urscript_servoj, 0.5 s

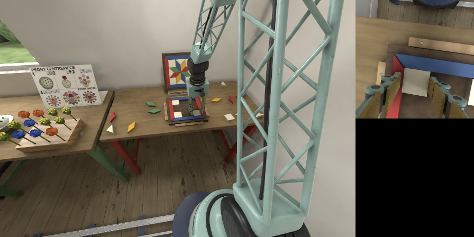R joints -2 31 123 -14 27 14, 649 -20 49, 0 -11 -99, 0 99 -11, 60. Torso joints 25. Base. Camera 58 199 652, 66 -9 -75, -13 -99 0
servoj([-0.0269, 0.5375, 2.1487, -0.2454, 0.4672, 0.2453])
rq_move(168)
set_torso([0.025])
set_base([0.000, 0.000, 0.0000])

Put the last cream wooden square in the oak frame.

servoj([0.0026, 0.4929, 2.1438, -0.2157, 0.5130, 0.1800])
rq_move(157)
set_base([0.000, 0.000, 0.0001])
